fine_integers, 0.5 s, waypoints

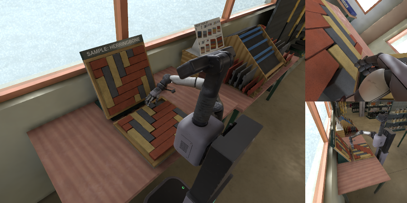R 488 -151 866, 0 30 -96, 0 95 30, 73, tips 12 -3 104, 18 82 106, 3 82 106, -11 82 102. Base. Camera -177 523 1720, 53 -53 -66, -68 -73 6
48772,-15054,86551,60,31035,4708,7256,1233,-326,10436,1795,8217,10554,317,8163,10561,-1058,8190,10191,0,0,0

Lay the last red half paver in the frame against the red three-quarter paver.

48643,-20165,89468,2691,30942,3260,7344,1241,-398,10432,1788,8269,10547,322,8241,10554,-1053,8201,10182,-1,-2,0
